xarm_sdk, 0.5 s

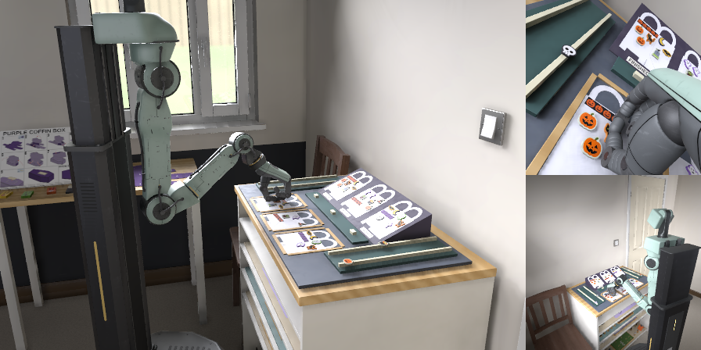R 422 182 12, 0 0 -100, 96 27 0, 0, tips 22 47 129, 25 63 130, 8 53 90, -13 48 80. Base. Camera 495 -1429 619, -7 95 -30, 100 7 -2
arm.set_servo_cartesian([421.8, 181.6, 11.5, 179.8, 0.0, 105.6])
arm.set_gripper_position(0)
arm.move_thumb(22.0, 47.3, 128.9)
arm.move_index(25.2, 62.7, 130.2)
arm.move_middle(8.2, 52.9, 89.8)
arm.move_ring(-13.3, 48.4, 79.6)
base.move(0.0, 0.0, 0.0)

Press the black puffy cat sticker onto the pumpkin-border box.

arm.set_servo_cartesian([414.0, 206.4, 30.1, 180.1, 0.1, 103.1])
arm.set_gripper_position(3)
arm.move_thumb(21.8, 38.5, 130.0)
arm.move_index(23.3, 73.1, 130.9)
arm.move_middle(8.3, 52.3, 88.3)
arm.move_ring(-13.2, 48.5, 78.2)
base.move(0.1, 0.0, 0.0)
